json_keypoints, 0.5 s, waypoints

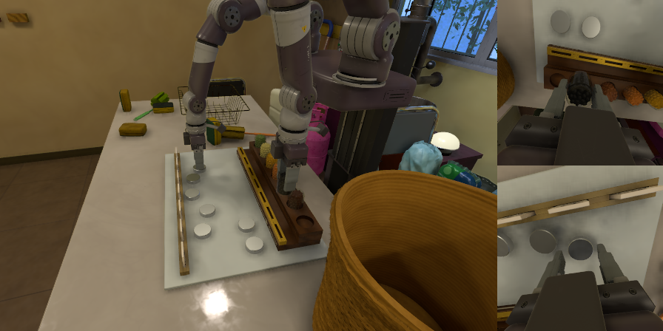R 464 -65 48, 0 0 -100, 0 -100 0, 59. L 262 268 167, 0 -1 -100, 0 -100 1, 45. Base. Camera 512 809 582, -22 -81 -54, -97 24 3
{"right": {"points": [463.7, -65.1, 167.8, 463.8, -25.3, 47.9, 463.9, -103.9, 47.6]}, "left": {"points": [261.2, 269.1, 286.8, 261.6, 235.3, 167.1, 261.7, 300.2, 166.4]}, "base": [0.0, 0.0, 0.000]}

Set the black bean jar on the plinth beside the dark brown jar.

{"right": {"points": [463.4, -64.7, 167.9, 463.6, -24.9, 48.1, 463.7, -103.5, 47.7]}, "left": {"points": [215.4, 323.2, 234.6, 215.3, 295.3, 114.6, 215.3, 350.7, 114.5]}, "base": [-0.1, 0.0, 0.000]}
